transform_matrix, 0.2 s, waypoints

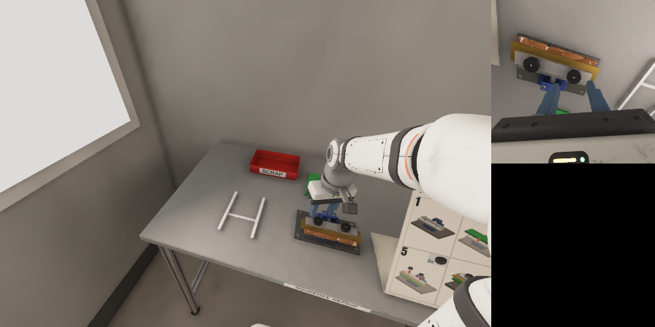R 431 38 122, 10 1 -99, -32 95 -2, 44. Camera 9 170 590, 78 18 -60, 23 -97 0
matrix: -0.940 -0.325 0.105 0.431 -0.325 0.946 0.012 0.038 -0.103 -0.023 -0.994 0.122; gripper: 0.044

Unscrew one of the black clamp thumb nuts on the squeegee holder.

matrix: -0.946 -0.326 -0.001 0.429 -0.326 0.946 0.005 0.038 0.000 0.005 -1.000 0.097
